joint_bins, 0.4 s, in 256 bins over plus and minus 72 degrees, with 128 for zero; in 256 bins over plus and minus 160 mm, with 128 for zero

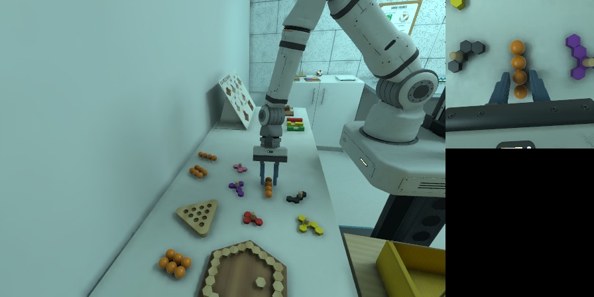R joints -7 40 127 70 24 33, 463 134 25, 1 38 -93, 100 -6 -1, 31. Torso joints 535. Camera 526 703 476, 14 -86 -49, -99 -13 -5

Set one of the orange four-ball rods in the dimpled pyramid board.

128 129 128 130 128 127 71 128
